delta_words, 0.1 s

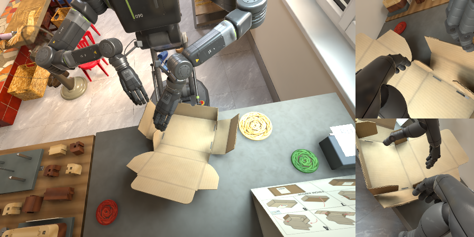R -274 647 485, 3 100 -6, 48 -6 -88, 70, tips 15 4 125, 21 90 125, 4 89 126, -12 90 121, -27 90 109. L -152 660 380, 2 100 2, 67 -3 74, 96, tips 16 24 115, 21 -118 117, 4 -118 118, -13 -119 114, -28 -115 94. Base. Camera 802, -15 87 47, 98 17 0

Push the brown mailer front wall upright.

R right 2 up 1 tipaway 0 open 1t500500500i500500500m500500500r500500500l500502500 L right 3 tipaway 0 close 1t499501500i500501500m500499499r500500500l500500500 B504542472
